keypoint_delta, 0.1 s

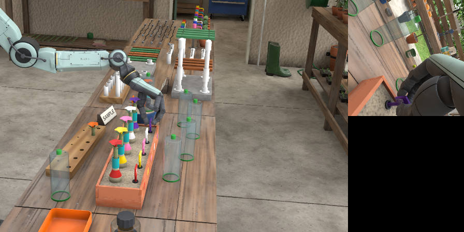R -52 707 1709, 5 88 -47, 100 -5 1, 9, tips 19 41 149, 31 70 150, 9 68 150, -13 51 68. Base. Camera 817, 2 37 93, 100 -5 0

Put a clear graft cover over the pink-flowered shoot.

R500500500496499500505499500t500500500i500501500m500503500r500499506 B500500500
